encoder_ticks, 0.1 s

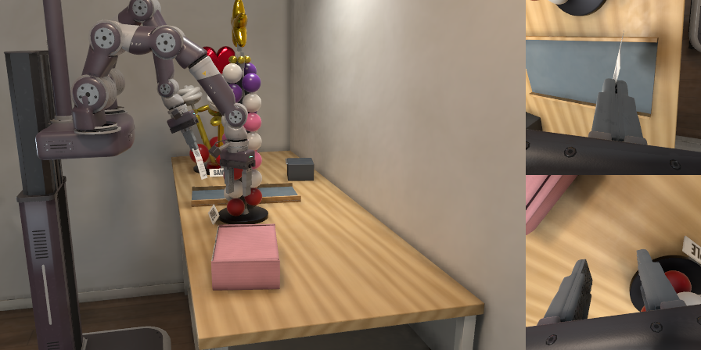R joints 12 21 61 63 0 34 -58, 454 -272 147, 0 0 -100, -72 69 0, 50. L joints -20 8 36 129 2 -15 90, 351 86 213, 35 -12 -93, -89 28 -37, 0. Torso joints 796. Base. Camera 241 -1716 572, 19 95 -25, 98 -20 -1
2183,2286,2746,2767,2046,2438,1388,50,1822,2144,2458,3515,2068,1875,3077,0,796,0,0,2048

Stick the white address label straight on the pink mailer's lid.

2186,2287,2746,2767,2048,2437,1384,50,1817,2144,2457,3515,2081,1876,3069,0,796,-1,-9,2048
